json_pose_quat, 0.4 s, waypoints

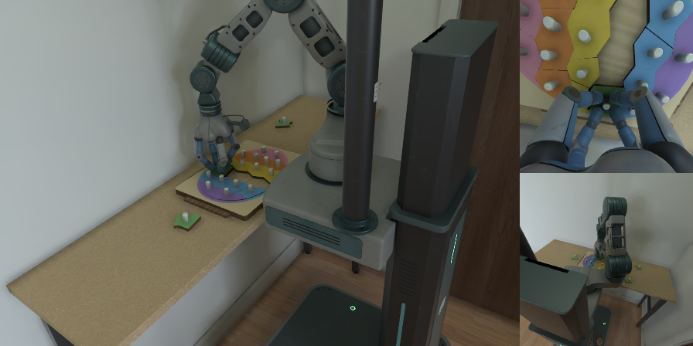R 423 29 840, 0 0 -100, 52 85 0, 23, tips 0 -21 157, 21 0 157, 0 21 157, -21 0 157. Base. Camera -339 800 1454, 53 -67 -52, -81 -58 -8
{"arm": {"position": [0.423, 0.029, 0.840], "rotation": [0.001, -0.269, -0.963, 0.002], "gripper": 0.023, "thumb": [0.000, -0.021, 0.157], "index": [0.021, 0.000, 0.157], "middle": [0.000, 0.021, 0.157], "ring": [-0.021, 0.000, 0.157]}, "base": [0.000, 0.000, 0.000]}

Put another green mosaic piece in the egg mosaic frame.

{"arm": {"position": [0.422, 0.032, 0.862], "gripper": 0.024, "thumb": [0.000, -0.022, 0.157], "index": [0.022, 0.000, 0.157]}}
